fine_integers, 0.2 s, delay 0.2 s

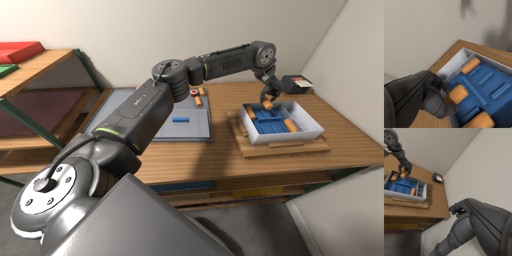R 399 -318 389, 0 0 -100, 100 0 0, 81, tips 13 -10 103, 18 89 104, 3 90 105, -11 90 102, -24 88 86. L 659 19 143, 0 0 -100, -60 80 0, 14, tips 13 -22 104, 13 -57 105, 6 -38 53, -8 -36 47, -18 -35 43. Base. Head 33 48. Camera 120 41 468, 56 36 -75, 54 -84 0
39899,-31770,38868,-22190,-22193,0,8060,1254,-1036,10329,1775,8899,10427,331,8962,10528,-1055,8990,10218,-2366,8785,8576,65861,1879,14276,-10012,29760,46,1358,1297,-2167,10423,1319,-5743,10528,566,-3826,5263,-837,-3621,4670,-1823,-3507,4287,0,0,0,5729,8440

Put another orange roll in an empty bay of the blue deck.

39878,-31754,38882,-22192,-22193,2,8060,1252,-1034,10329,1776,8898,10428,330,8961,10529,-1056,8989,10218,-2366,8784,8577,65881,2020,9650,-9726,29861,63,0,1370,-3359,10126,1455,-4564,10235,570,-3750,5342,-849,-3597,4676,-1775,-3428,4357,-8,6,1,5725,8438
